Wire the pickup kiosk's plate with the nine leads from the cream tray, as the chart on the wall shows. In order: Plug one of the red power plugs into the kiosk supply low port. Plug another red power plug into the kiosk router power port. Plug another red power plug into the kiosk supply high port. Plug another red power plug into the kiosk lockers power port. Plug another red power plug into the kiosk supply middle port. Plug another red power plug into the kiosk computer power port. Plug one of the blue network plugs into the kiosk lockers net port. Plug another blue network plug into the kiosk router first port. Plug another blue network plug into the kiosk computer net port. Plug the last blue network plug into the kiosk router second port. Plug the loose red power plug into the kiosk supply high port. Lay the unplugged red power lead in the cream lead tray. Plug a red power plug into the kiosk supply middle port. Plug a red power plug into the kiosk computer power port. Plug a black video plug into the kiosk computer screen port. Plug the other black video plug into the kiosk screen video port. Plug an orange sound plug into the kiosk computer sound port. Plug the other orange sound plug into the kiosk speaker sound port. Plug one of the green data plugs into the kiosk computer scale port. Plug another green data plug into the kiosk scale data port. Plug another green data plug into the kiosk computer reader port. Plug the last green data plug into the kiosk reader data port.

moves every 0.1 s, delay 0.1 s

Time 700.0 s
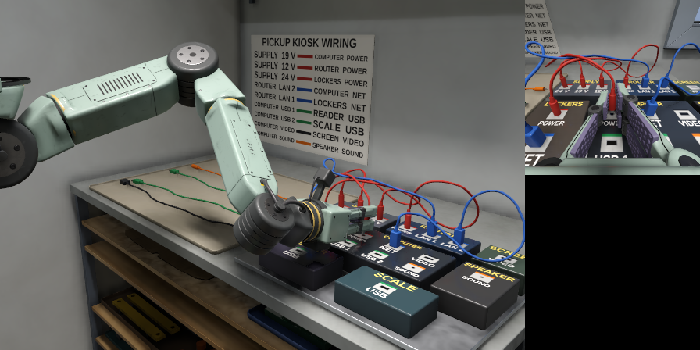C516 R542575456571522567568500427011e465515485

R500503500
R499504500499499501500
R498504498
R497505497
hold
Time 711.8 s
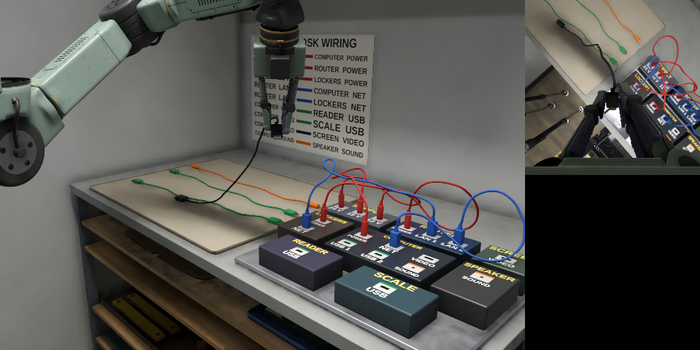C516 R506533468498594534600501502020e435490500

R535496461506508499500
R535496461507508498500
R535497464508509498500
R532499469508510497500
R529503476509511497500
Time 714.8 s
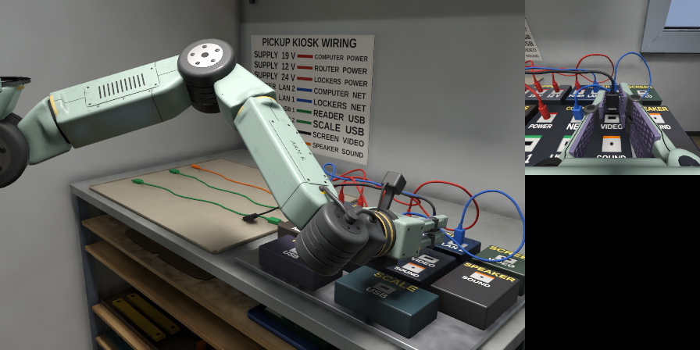C516 R563570431571522567569500427020e476513457

R500510500
R500507500
R500504501
R501503501
R501503501
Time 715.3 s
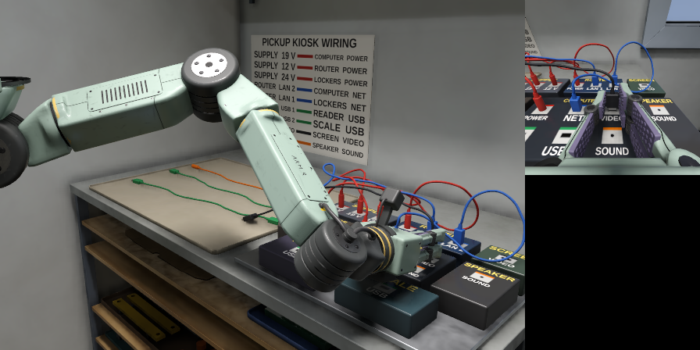C516 R563576431571522567569500427020e477517456

R501504500
R500505500499500501500
R500506500
R500506500
hold
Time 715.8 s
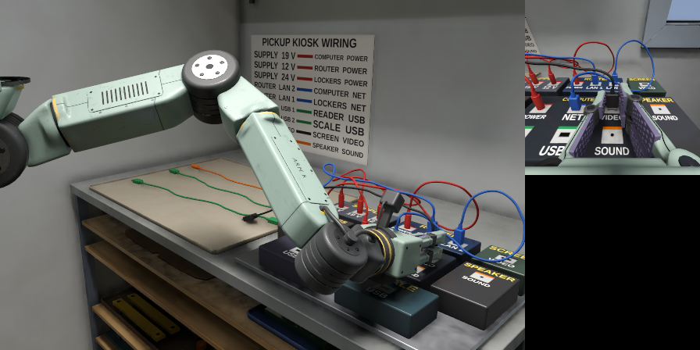C516 R563577431571521567569500427020e478518456

hold
R500508500499500502500
R501511500
R501512500498500502500
R501514501498501503500
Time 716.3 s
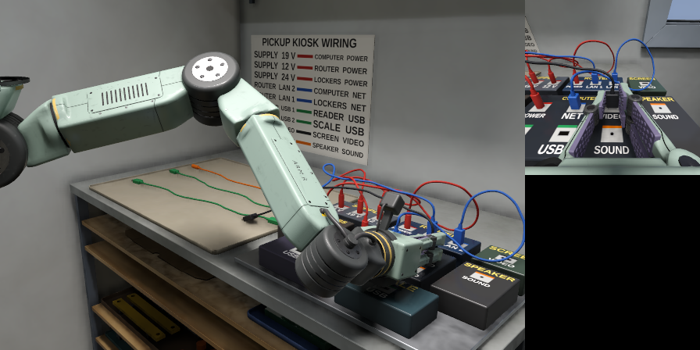C516 R563578431571522567569500427020e478518456

R501512501
R501515501498500503500
R501517501
R501519501
R501520501497501504500
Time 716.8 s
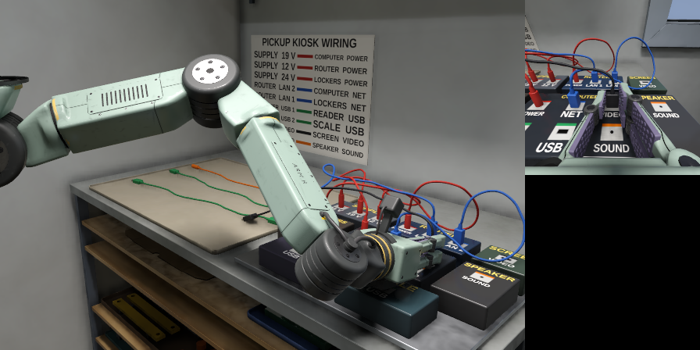C516 R563578431571521567569499428020e478519456

hold
hold
R501512501498501504500e499497500
R500505500499500503500e499496500
R500502500499500502500e499496501
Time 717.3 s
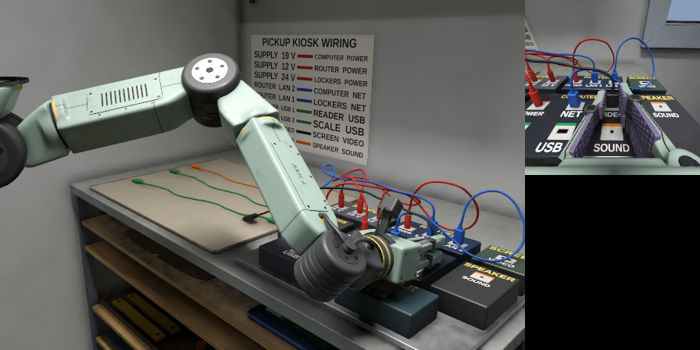C516 R563578431571520567569499427020e478519455

R500499500
R500499500500500501500
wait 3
R500500500
R500501500500500500511
hold
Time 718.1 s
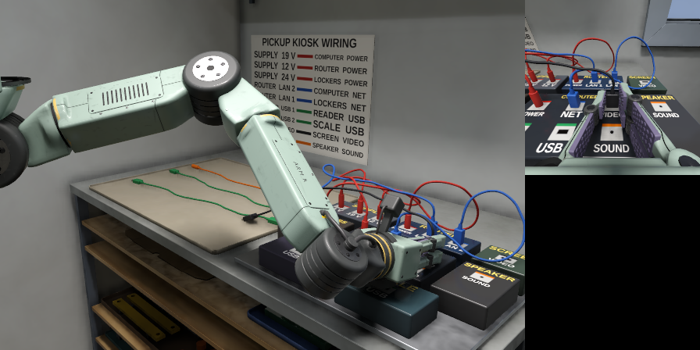C516 R563578431571522567569500427020e478518455

hold
hold
R499500500
R496497496498500502500
R492493493496500505500
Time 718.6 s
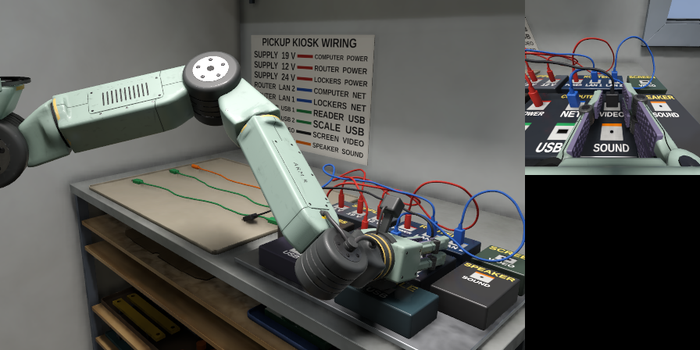C516 R563578431571522567569500427031e478518455

R489488491494501507500
R488483492492501509500
R489476494490502512500
R491471496488503513500e486481526
R492467500488504514500e486492533
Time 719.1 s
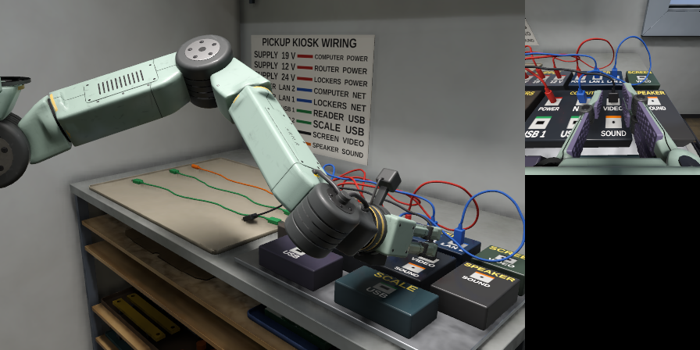C516 R557571427568539562567500426031e474510461

R493466503489505514500e487501535
R492464507489507514500e485501536
R490462510490509513500e484501535
R488460513492511512500e482498532
R487459515493513512500
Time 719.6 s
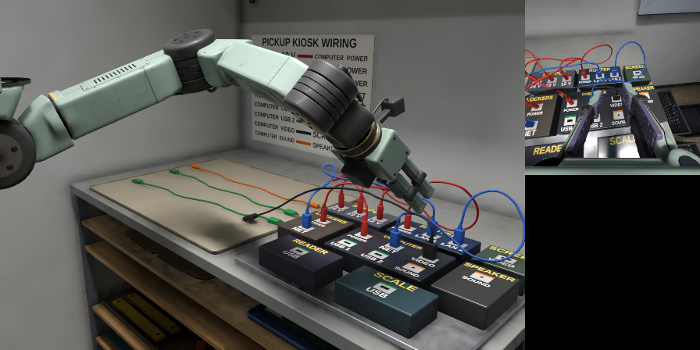C516 R553552429561567543558500419031e466508478

R486462517493514512500
R483465519494514512500
R479473525495514512500
R475481531496515512500
R470492537497515512500
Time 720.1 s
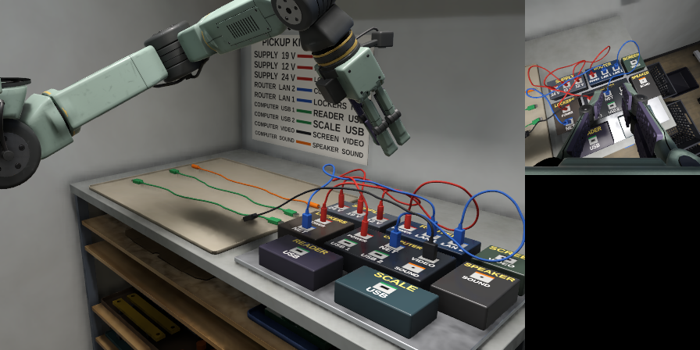C516 R544533438552583520536500407031e454504493

R466499540498515512500
R465502542498515512500
R463503544499516512500
R463504544500516512500
R464504544500516512500
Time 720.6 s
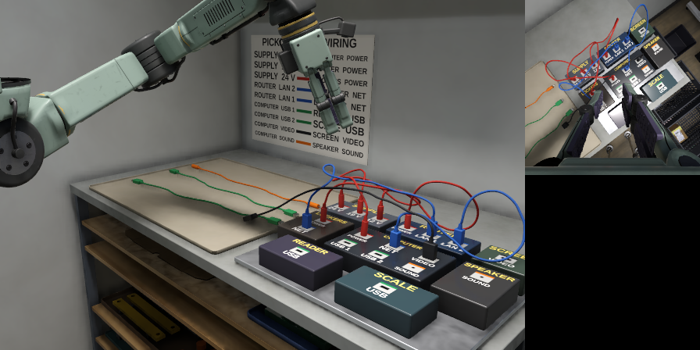C516 R526531459537593503507500400031e438509510

R464504544501516513500e469500517
R464504543502515513503e467492513
R466508541503515512500e469488509
R471513534503516512511e476492506
R477522528504516512500e486500505
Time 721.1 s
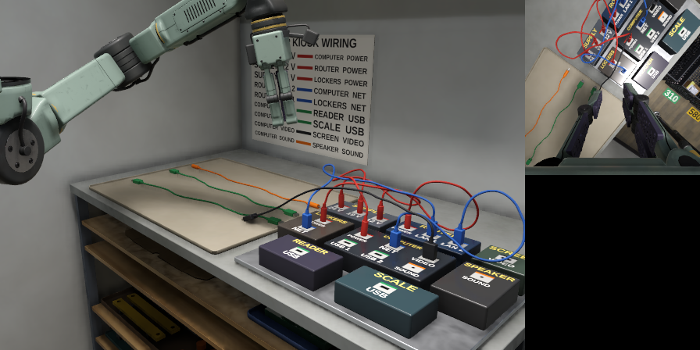C516 R507533481517598496478500402034e421509518

R482528521504516511516e492503504
R486535517505516511500e495501502
R489537513505515510516e497495499
R490539512506515509500e499500500
R491538512506515508507e501509503
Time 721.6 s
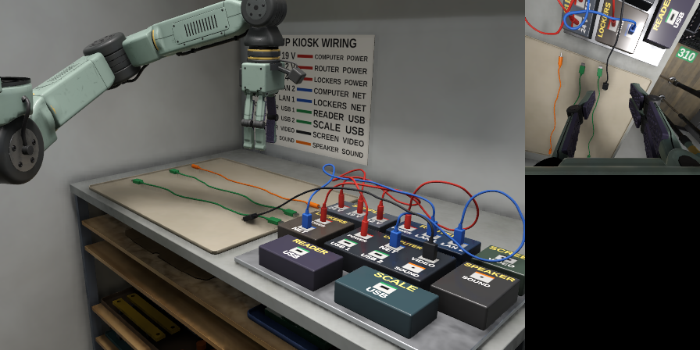C516 R497548492497600502450500413059e416509520

R491538511505514507500e502513504
R492535510504512505500
R493530508503509504500
R495523506502507502500
R497513503502504501500
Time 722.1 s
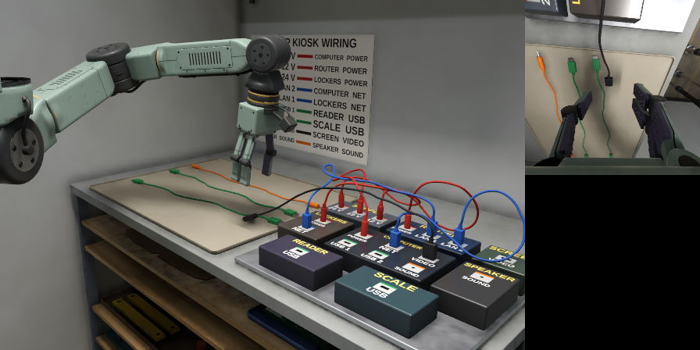C516 R492567498487598512432500427066e416514522

hold
R500500500
hold
R500501501499500499491
R499506502496499497500
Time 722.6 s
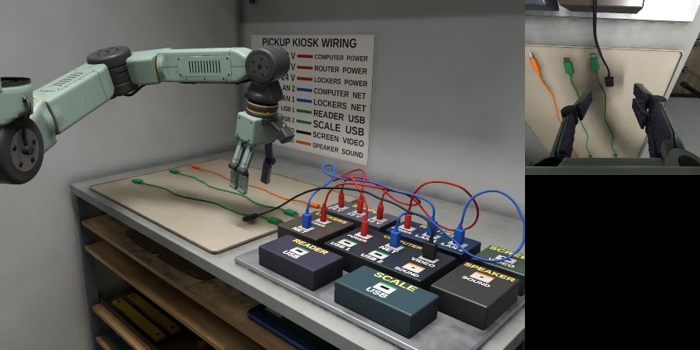C516 R492570499487598514429500430066e415515522

R499512503493499494480
R499517505490498490500
R498519506489498489480
R498519506489498488500
R499519506489499488488
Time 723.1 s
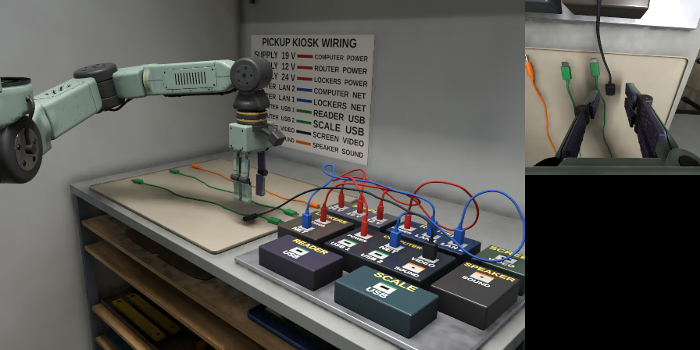C516 R491578501501600499431500428037e406524526

R499516504491499491500
R500513502494499494500
R501511500497499496500
R501509500
R501508499499500500500
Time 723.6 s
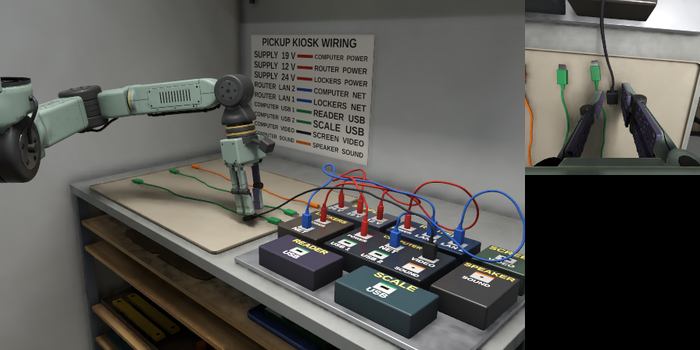C516 R491586502514598487432500426029e395536528

R502507498
R502506499
R501505499
R500504500
hold
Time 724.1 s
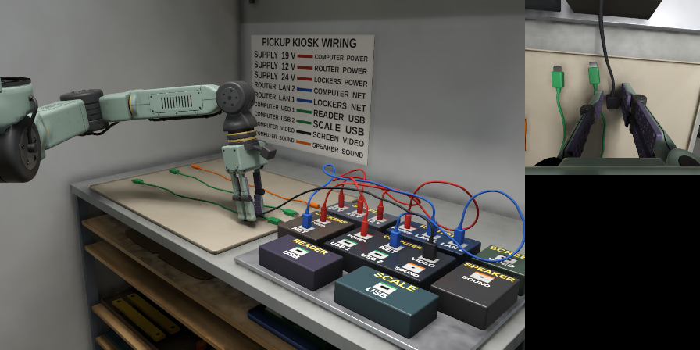C516 R492589501514598487432500426029e395538528

R500500500
R500500500500500500485
hold
R500500500
hold
hold
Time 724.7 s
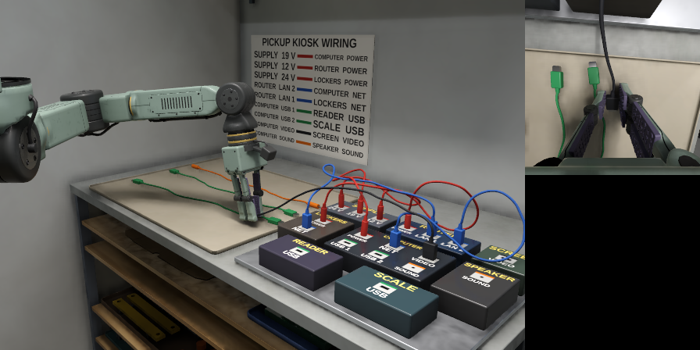C516 R492589502514598487432500427021e395538528

hold
hold
R500500500500500500490
hold
hold
hold
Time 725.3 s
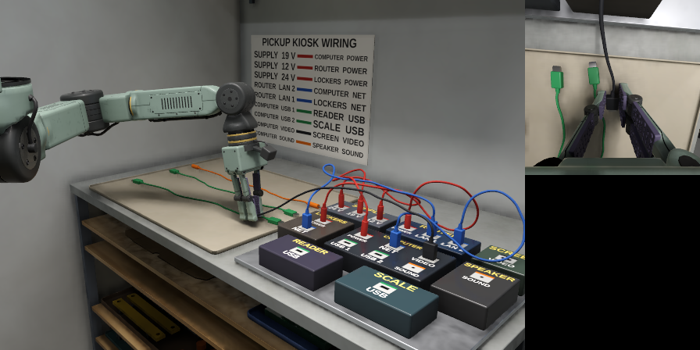C516 R492589502514598487432500427020e395538528

hold
R499491501499496499500
R498481502498491498500
R499472501498487496500
R501466499497485496500
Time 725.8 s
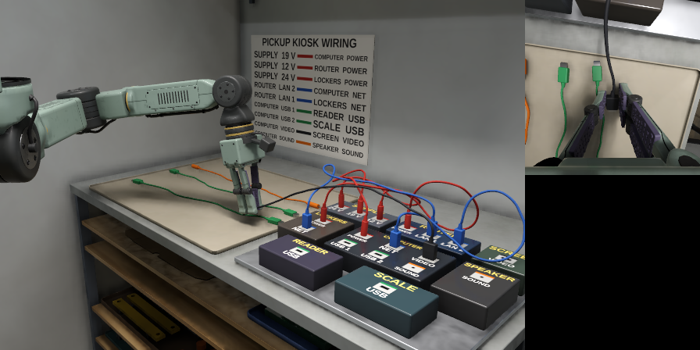C516 R491584502517598486439500421020e393537528

R503461497497483496500
R506458495497482496500
R509457493498482495500
R510458491498482494500
R512460489497483492500e500485498
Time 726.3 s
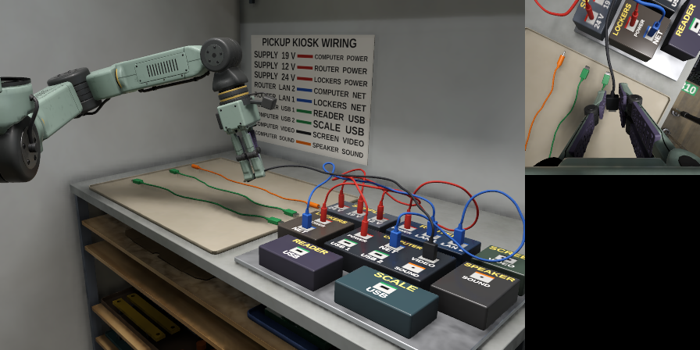C516 R494562500529595490467500406020e391527528

R513462488497484490500
R515464487498485489500
R516464486499485488500
R517467484499486488500
R518469483499486489500
